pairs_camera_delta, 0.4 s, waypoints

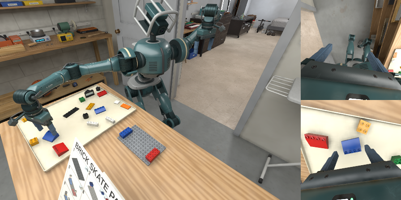R -517 153 745, 1 79 61, -94 -19 27, 82. L 322 -309 916, 0 80 60, -85 32 -41, 110. Base. Camera 626, 0 -80 -60

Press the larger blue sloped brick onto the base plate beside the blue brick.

R: position x=-1 y=+6 z=+5 rotation rx=+0.0 ry=-0.1 rz=+0.2 | L: position x=+0 y=+0 z=+0 | base forward=+0 left=+0 turn_left=+0.0
